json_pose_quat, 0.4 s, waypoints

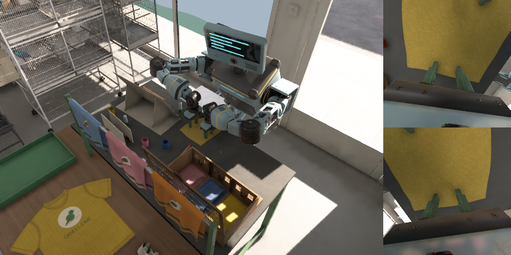R 347 -142 13, 0 0 -100, 100 -4 0, 41. L 349 -9 14, 0 0 -100, -100 1 0, 42. Base. Camera 1248 694 1242, -51 -48 -72, -69 73 0
{"right": {"position": [0.347, -0.142, 0.013], "rotation": [0.002, -0.720, -0.694, -0.002], "gripper": 0.041}, "left": {"position": [0.349, -0.009, 0.014], "rotation": [0.001, -0.703, 0.711, 0.001], "gripper": 0.042}, "base": [0.000, 0.000, 0.000]}

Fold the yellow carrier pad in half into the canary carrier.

{"right": {"position": [0.347, -0.142, 0.011], "rotation": [0.002, -0.721, -0.693, -0.001], "gripper": 0.029}, "left": {"position": [0.350, -0.009, 0.012], "rotation": [0.000, -0.700, 0.714, 0.000], "gripper": 0.023}}
